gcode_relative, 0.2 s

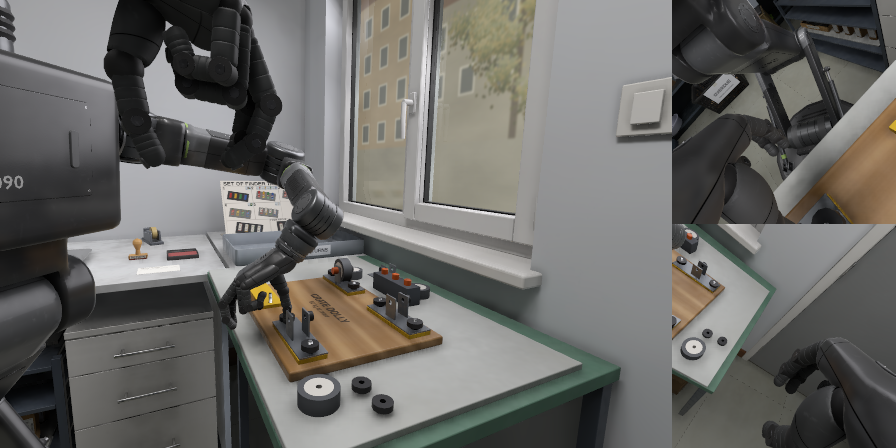R 417 -157 347, 0 0 -100, 82 58 0, 37, tips 15 21 124, 24 72 125, 6 73 125, -10 40 66, -22 39 59. L 304 192 59, -1 0 -100, 93 38 -1, 82, tips 13 5 124, 24 -92 126, 7 -92 125, -10 -40 66, -22 -39 60. Base. Camera 567 -385 335, -20 97 -15, 98 21 2

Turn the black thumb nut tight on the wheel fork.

T1 G91 G1 X-0.9 Y-1.3 Z0.1 A0.0 B0.0 C0.0 S36.7
T2 G91 G1 X-14.0 Y7.8 Z0.1 A0.0 B0.0 C0.0 S72.6
T2 M100 (thumb) -0.8 -2.5 -0.1
